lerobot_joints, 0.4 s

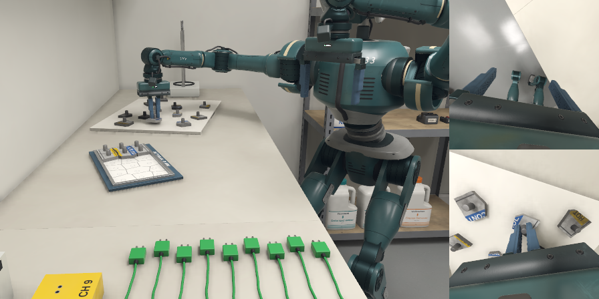R joints 82 89 -76 79 -91 96 -73, 368 -610 45, 1 0 -100, 89 -46 1, 11. L joints 126 27 -105 81 -59 98 -128, 481 129 226, 0 0 -100, 0 -100 0, 110. Torso joints 245. Base. Camera 1292 534 391, -72 -62 -31, -66 75 0
{"right_j1.pos": 82.4, "right_j2.pos": 88.8, "right_j3.pos": -76.1, "right_j4.pos": 79.1, "right_j5.pos": -91.4, "right_j6.pos": 95.7, "right_j7.pos": -72.5, "right_grip.pos": 10, "left_j1.pos": 125.9, "left_j2.pos": 26.8, "left_j3.pos": -104.7, "left_j4.pos": 80.7, "left_j5.pos": -59.1, "left_j6.pos": 97.7, "left_j7.pos": -128.1, "left_grip.pos": 100, "t1.pos": 245.0, "forward.pos": 0.0, "left.pos": 0.0, "turn_left.pos": 0.0}

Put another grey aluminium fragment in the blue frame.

{"right_j1.pos": 84.6, "right_j2.pos": 86.5, "right_j3.pos": -73.2, "right_j4.pos": 78.5, "right_j5.pos": -92.8, "right_j6.pos": 100.6, "right_j7.pos": -66.1, "right_grip.pos": 0, "left_j1.pos": 125.9, "left_j2.pos": 26.8, "left_j3.pos": -104.7, "left_j4.pos": 80.7, "left_j5.pos": -59.1, "left_j6.pos": 97.7, "left_j7.pos": -128.2, "left_grip.pos": 100, "t1.pos": 245.0, "forward.pos": -0.2, "left.pos": 0.2, "turn_left.pos": 0.0}
